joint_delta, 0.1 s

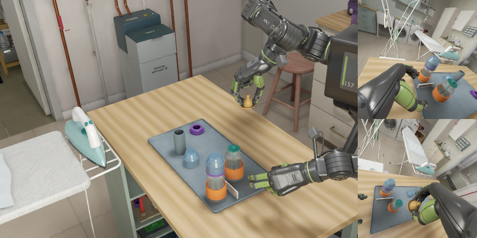R joints 130 22 -110 83 90 -102 103, 534 -163 1110, 0 0 -100, 61 -80 0, 21, tips 16 28 124, 24 66 125, 6 64 125, -10 41 57, -21 40 52. L joints 70 23 -65 71 -84 40 -145, 614 -42 936, -21 -81 -55, -97 25 0, 70, tips 15 -4 124, 23 -89 126, 6 -90 125, -9 -40 66, -22 -39 59. Torso joints 336. Base. Camera 1434 517 1774, -56 -63 -54, -71 70 -8

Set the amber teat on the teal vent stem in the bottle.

R487520495473468550404485t501513497i499494498m501493498r500500499l500501500 L500499500497501501498501t500500500i500500500m500500500r500500500l500499500 B500500500
